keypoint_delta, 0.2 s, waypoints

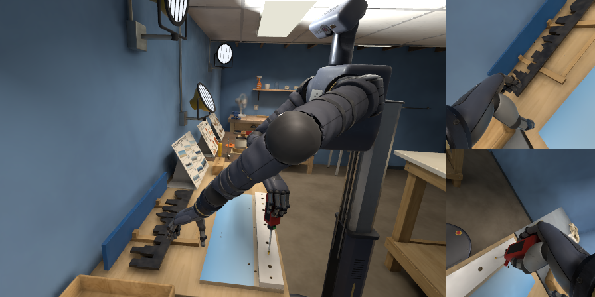R 192 408 707, -6 100 -4, 41 -1 -91, 36, tips 16 20 125, 21 71 126, 4 71 126, -12 71 121, -28 67 109. L -92 491 655, 0 100 0, 91 0 -42, 84, tips 15 3 124, 21 -96 125, 4 -96 125, -13 -97 122, -28 -97 106. Base. Camera 614, 1 27 96, 100 -4 0

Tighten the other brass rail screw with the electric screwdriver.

R501503501506500486493500514t501535488i499481495m500491497r500495499l500500500 L500500500t500501500i500500500m500500500r500500500l500501500 B500500500
